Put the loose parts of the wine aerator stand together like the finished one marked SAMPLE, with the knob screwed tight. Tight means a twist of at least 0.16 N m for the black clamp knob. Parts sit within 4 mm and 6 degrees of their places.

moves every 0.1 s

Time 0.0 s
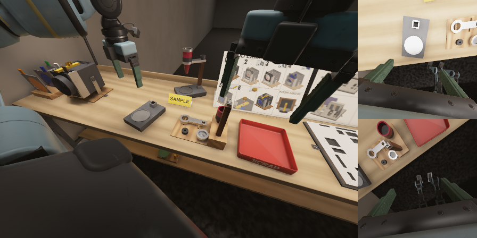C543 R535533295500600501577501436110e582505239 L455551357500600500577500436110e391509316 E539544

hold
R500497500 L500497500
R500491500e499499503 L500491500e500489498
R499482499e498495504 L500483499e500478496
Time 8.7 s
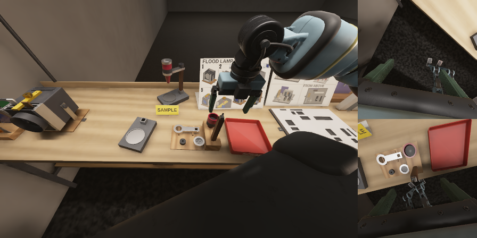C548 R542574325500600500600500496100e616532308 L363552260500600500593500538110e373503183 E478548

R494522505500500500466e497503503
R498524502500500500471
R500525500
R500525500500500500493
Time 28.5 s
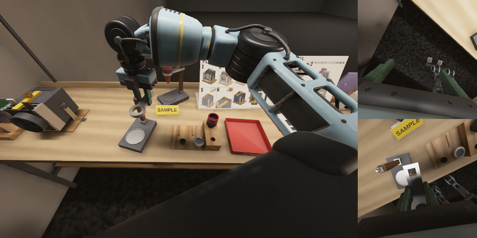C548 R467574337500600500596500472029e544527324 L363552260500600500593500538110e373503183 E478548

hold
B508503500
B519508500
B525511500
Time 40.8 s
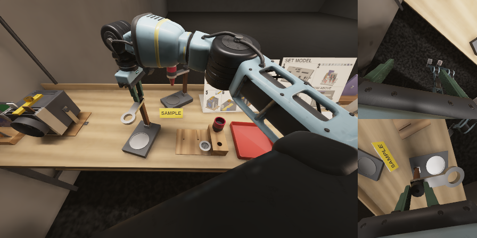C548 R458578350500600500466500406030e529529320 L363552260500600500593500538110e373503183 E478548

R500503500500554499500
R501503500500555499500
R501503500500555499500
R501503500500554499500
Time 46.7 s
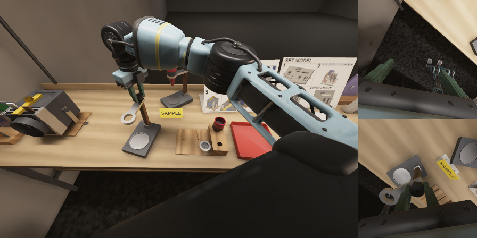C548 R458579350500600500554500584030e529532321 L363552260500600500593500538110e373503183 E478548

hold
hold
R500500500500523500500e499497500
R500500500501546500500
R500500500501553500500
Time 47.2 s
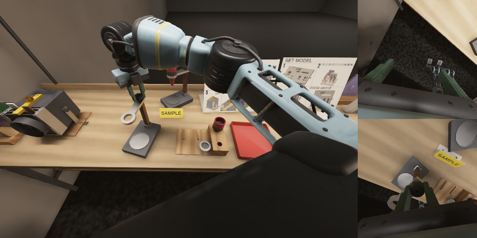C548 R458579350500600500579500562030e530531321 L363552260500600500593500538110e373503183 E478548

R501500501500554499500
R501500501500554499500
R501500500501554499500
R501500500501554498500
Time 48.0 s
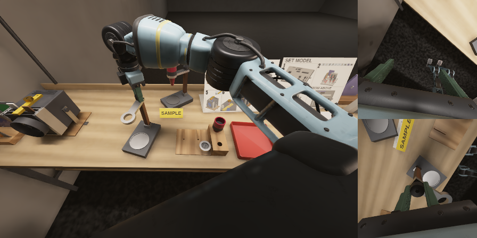C548 R458579350499600501547501412030e530530321 L363552260500600500593500538110e373504183 E478548

R501500499500554498500
R501500499499554499500
R501500499499554499500
R501500499499554499500
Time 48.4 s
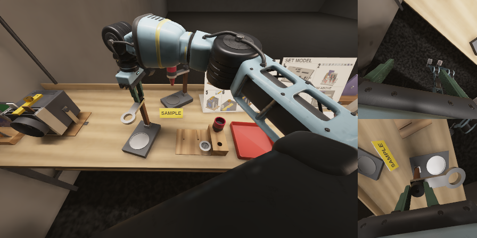C548 R458579350499600501467501405030e530529320 L363552260500600500593500538110e373503183 E478548

R500500499499554499500
R500500499499554499500
R500500499499554499500
R501500499499554499500
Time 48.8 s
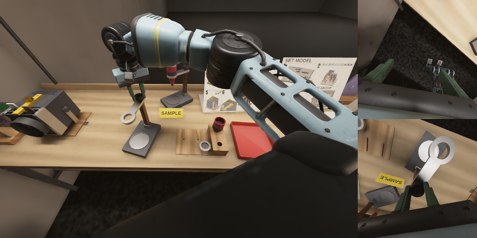C548 R458579350499600501409500460030e530528320 L363552260500600500593500538110e373503183 E478548

R501500499499554499500
R500500499499554499500
R500500499499554499500
R500500499500554499500
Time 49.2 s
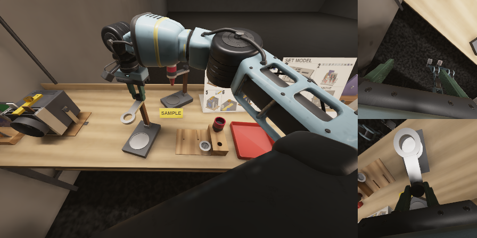C548 R458579350500600501408499539030e530527320 L363552260500600500593500538110e373503183 E478548

R501500499500554499500
R501500499499554499500
R501500499499554500500
R500500499500554499500e497493497
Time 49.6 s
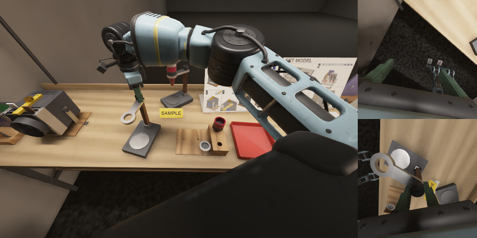C548 R458579350499600501466499594030e530526320 L363552260500600500593500538110e373503183 E478548

R500500499499551499500
R500500499499531499500
R501500499499511500500
hold
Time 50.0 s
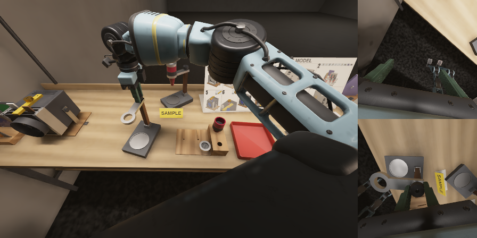C548 R458579350500600501504499600030e530524319 L363552260500600500593500538110e373503183 E478548

hold
R500500499499500499515
R500500499499500499512
R500500500
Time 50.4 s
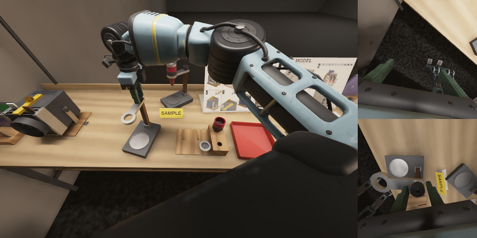C548 R458579350500600500504500600042e529524319 L363552260500600500593500538110e373503183 E478548

hold
R500500500500496500500
R500500500500477500500
R500500500499457501500
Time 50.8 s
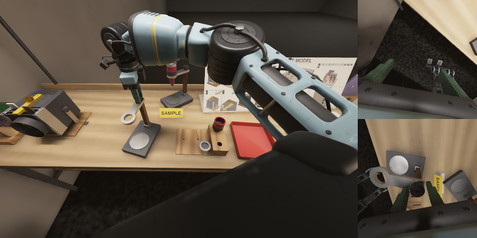C548 R458579350500600500480500598042e529524319 L363552260500600500593500538110e373503183 E478548

R500500501499448501500
R500500501500446500500
R500500500500445500500
R500500499500446500500
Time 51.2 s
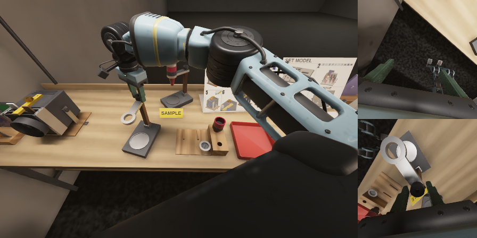C548 R458579350500600500415500552042e529526320 L363552260500600500593500538110e373503183 E478548

R500500500500447501500
R500500500499446500500
R500500500499446500500
R500501500500446500500
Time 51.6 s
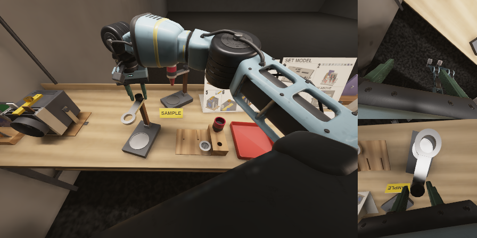C548 R458579350500600500404500473042e529528320 L363552260500600500593500538110e373503183 E478548

R500500500500446501500
R500499500499446501500
R500500500499446500500
R500501500500446500500
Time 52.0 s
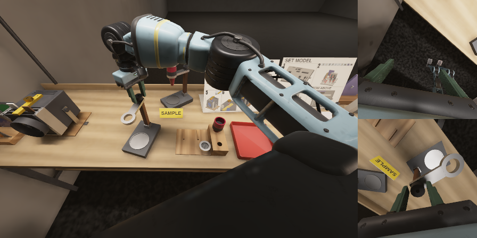C548 R458579350500600500454500411042e529529320 L363552260500600500593500538110e373503183 E478548

R500500500500446501500
R500500500499446500500
R500500500499445500500
R500500500500446501500
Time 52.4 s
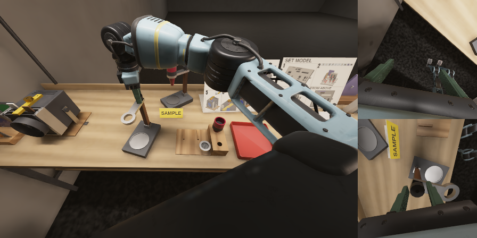C548 R458579350500600500534500406042e529530320 L363552260500600500593500538110e373503183 E478548

R500500501500446501500
R500500500499446500500
R500500500499446500500
R500500500500446500500
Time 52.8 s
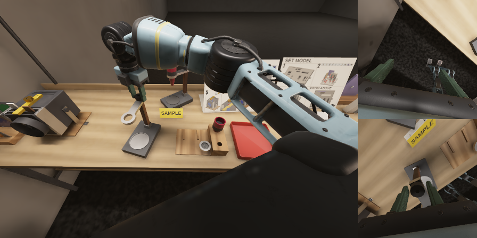C548 R458579350500600500592500461042e529531321 L363552260500600500593500538110e373503183 E478548

R500500500500447500500
R500500500499447500500
R500501500499446500500
R500500500499445501500
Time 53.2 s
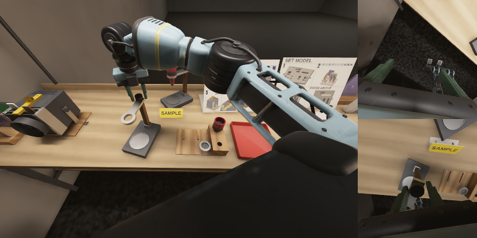C548 R458579350500600500591500541042e529532321 L363552260500600500593500538110e373503183 E478548

R500500500500446501500
R500500500500450500500
R500500500500469500500
R500500500500489500500
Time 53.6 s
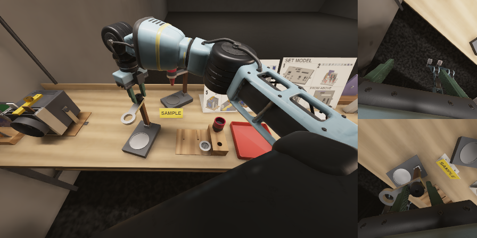C548 R458579350500600500553500585042e530532321 L363552260500600500593500538110e373503183 E478548

hold
R500500500500500500460
R500500500500500500460
R500500500500500500460
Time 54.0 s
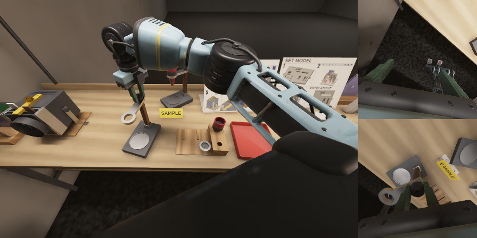C548 R458579350500600500553500585030e530532321 L363552260500600500593500538110e373503183 E478548

hold
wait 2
R500500500500523500500
R500500500500546500500e500496500
R500500500500554499500
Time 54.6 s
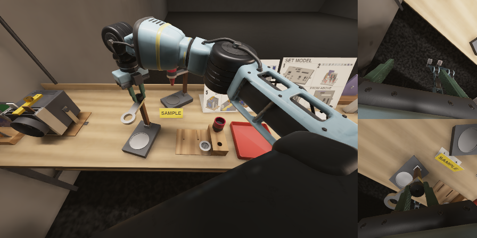C548 R458579350500600500578500563030e530532321 L363552260500600500593500538110e373503183 E478548

R500500500500554499500
R500500500501554499500
R501500500501555499500
R501500500501554499500
